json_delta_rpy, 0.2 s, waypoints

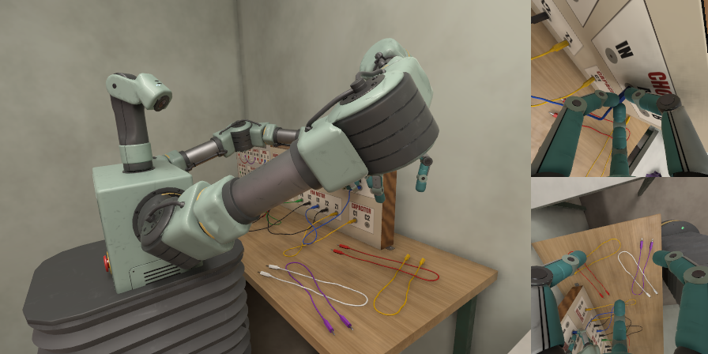R 447 -338 1150, 5 -5 -100, -74 67 -7, 96, tips 0 -56 147, 48 28 146, -48 28 146. L 698 -11 1035, 64 1 -76, 76 1 64, 9, tips 0 17 147, 6 -6 142, -10 -6 143. Base. Camera -65 -705 1330, 49 84 -24, 85 -52 -6

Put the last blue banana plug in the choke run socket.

{"right": {"position": {"x": 1.0, "y": 0.3, "z": -0.4}, "rotation": {"roll": -0.1, "pitch": 0.1, "yaw": 0.0}, "thumb": {"thumb_x": 0.0, "thumb_y": -0.5, "thumb_z": -0.2}, "index": {"index_x": 0.1, "index_y": 0.0, "index_z": -0.1}, "middle": {"middle_x": -0.5, "middle_y": 0.6, "middle_z": 0.1}}, "left": {"position": {"x": 4.7, "y": 2.5, "z": 0.5}, "rotation": {"roll": 0.0, "pitch": -0.7, "yaw": 0.2}, "grip": 0.00, "thumb": {"thumb_x": 0.0, "thumb_y": 0.4, "thumb_z": 0.2}, "index": {"index_x": -11.6, "index_y": 8.6, "index_z": -8.2}, "middle": {"middle_x": 10.3, "middle_y": 6.8, "middle_z": -5.8}}, "base": {"forward": 0.3, "left": -0.1, "turn_left": 0.0}}
